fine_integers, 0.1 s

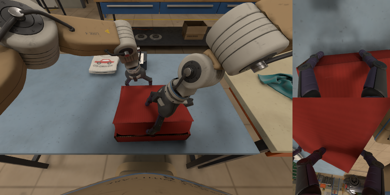R 298 -9 128, 7 43 -90, -99 -3 -10, 89, tips 0 -49 146, 0 56 147. L 521 33 44, 21 -13 -97, 1 -99 14, 96, tips 0 57 146, 0 -56 147. Base. Head 0 52. Camera 104 -1 484, 61 0 -79, 0 -100 0
29798,-852,12839,-19967,18858,3460,8856,0,-4950,14591,0,5566,14659,52137,3302,4372,29884,406,3189,9619,0,5670,14631,0,-5609,14663,0,0,0,-10,9072

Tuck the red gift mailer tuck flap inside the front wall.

30089,-783,12576,-19950,18907,3471,7274,0,-4702,14617,0,4550,14750,52101,3288,4340,29890,449,3201,9574,0,5644,14627,0,-5542,14663,0,3,0,-13,9066
